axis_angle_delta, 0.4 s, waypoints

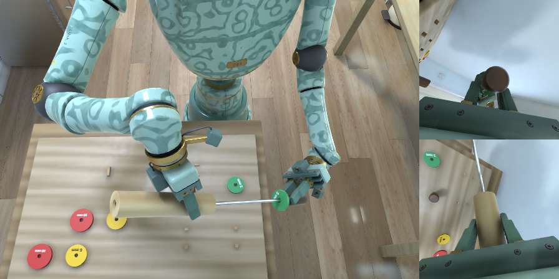R 517 -225 314, 52 8 -85, 81 29 52, 44. L 532 21 147, 49 -81 33, 33 52 79, 29. Base. Camera 650 -220 914, -39 11 -91, 26 97 0

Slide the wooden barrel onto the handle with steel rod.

right position: -0.2 3.2 -2.0; rotation: -0.96 -0.28 0.08 0.1; gripper: 3.4
left position: -0.1 0.0 0.1; rotation: -0.99 -0.16 0.00 0.2; gripper: 0.0
base: 0.0 0.0 0.0
